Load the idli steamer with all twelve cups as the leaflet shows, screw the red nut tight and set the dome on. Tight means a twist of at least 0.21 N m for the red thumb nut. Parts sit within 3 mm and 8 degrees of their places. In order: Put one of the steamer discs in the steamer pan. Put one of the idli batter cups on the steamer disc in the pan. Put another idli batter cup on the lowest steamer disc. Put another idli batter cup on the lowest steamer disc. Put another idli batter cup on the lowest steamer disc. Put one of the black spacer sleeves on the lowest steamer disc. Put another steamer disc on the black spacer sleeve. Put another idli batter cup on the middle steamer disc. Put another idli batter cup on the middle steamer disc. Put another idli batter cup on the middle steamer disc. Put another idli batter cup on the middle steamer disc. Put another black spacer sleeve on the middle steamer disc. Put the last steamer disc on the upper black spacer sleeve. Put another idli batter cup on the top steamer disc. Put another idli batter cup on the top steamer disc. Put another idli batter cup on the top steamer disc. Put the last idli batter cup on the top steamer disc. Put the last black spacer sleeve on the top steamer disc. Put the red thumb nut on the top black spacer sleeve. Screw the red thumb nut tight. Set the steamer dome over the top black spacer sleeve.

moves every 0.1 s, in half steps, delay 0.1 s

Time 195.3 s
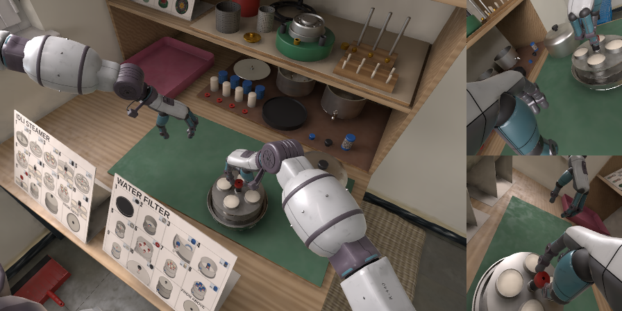C551 R513692378500600501432500573005t509540653i535575654m509556586e574635256 L456687424499600500402499479063t521484653i534400655m509400655e326591403

Rt513507498i493493497
Rt512508497i494492497
Rt510510497
Rt504498500i497502500
Rt502496500i499505500
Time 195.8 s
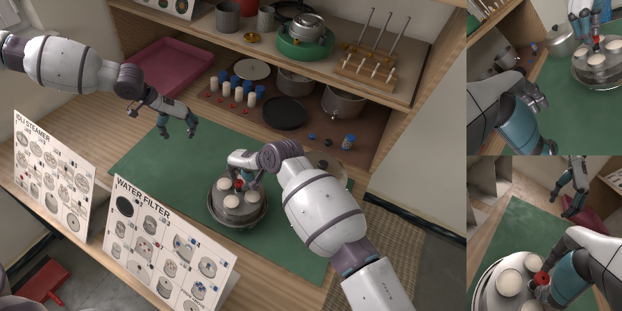C551 R513692378500600501432499573012t520535653i524579654m509556586e574635255 L456687424499600500402499479063t521484653i534400655m509400655e326591403

Rt500496500i500505500
Rt495498500i506503500
Rt487502500i513498500
Rt483507500i517493500
Rt485510500i514491500
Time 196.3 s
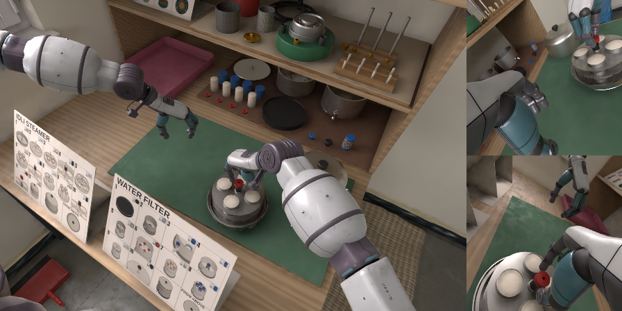C551 R513692378500600501432500573017t513532653i533582654m509556586e574635255 L456687424499600500402499479063t521484653i534400655m509400655e326591403

Rt494510500i506491500
Rt503511499i498490498
Rt509511499i493489497
Rt510506500i494492498
hold
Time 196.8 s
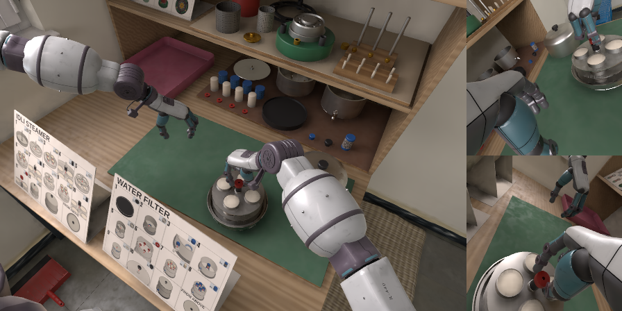C551 R513692378500600501432500573000t505544653i540572654m509556586e574635255 L456687424499600500402499479063t521484653i534400655m509400655e326591403

Rt509504500i494494498
Rt510504499i493494497
Rt512504498i492494497
Rt513505498i492494497
Rt514506498i493493497
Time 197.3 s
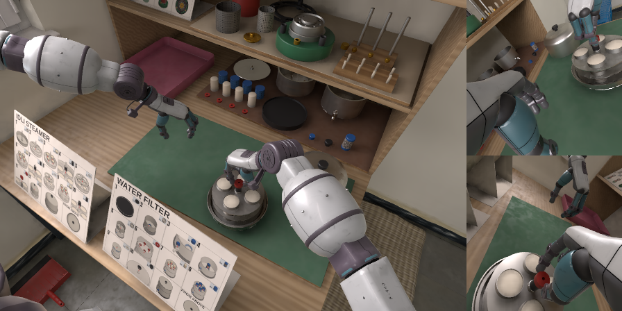C551 R513692378500600501432499573007t510539653i534576655m509556586e574635256 L456687424499600500402499479063t521484653i534400655m509400655e326591403

Rt512508498i493492497
Rt510509497i495491497
Rt504499499i496501499
Rt502496500i499504500
Rt501495500i500505500
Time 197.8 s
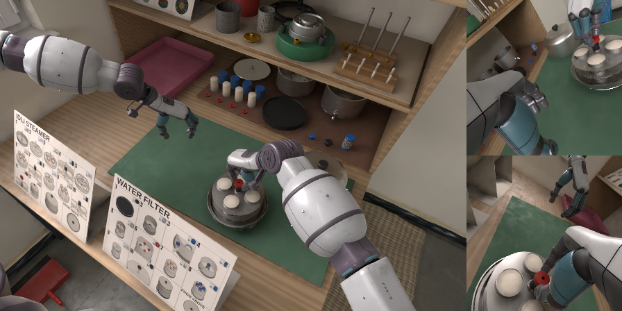C551 R513692378500600501432499573013t521534653i524580654m509556586e574635255 L456687424499600500402499479063t521484653i534400655m509400655e326591403

Rt497496500i503503500
Rt490500500i510500500
R500502500t483506500i515495500
Rt483510500i516491500
Rt490510500i509491500
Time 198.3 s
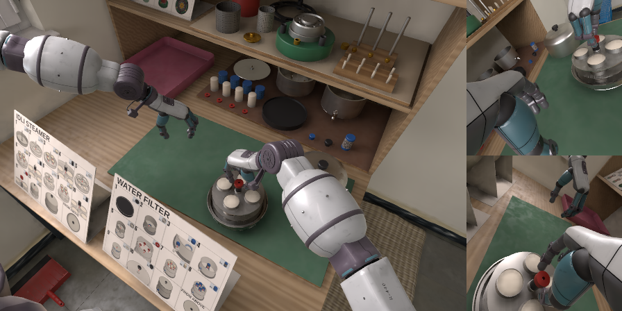C551 R513692378500600501432500573012t506535653i539579655m509556586e574635255 L456687424499600500402499479063t521484653i534400655m509400655e326591403

Rt500510500i501490499
Rt507511499i494489498
Rt509510499i493489497
Rt509505500i495493498
Rt509504500i495494498
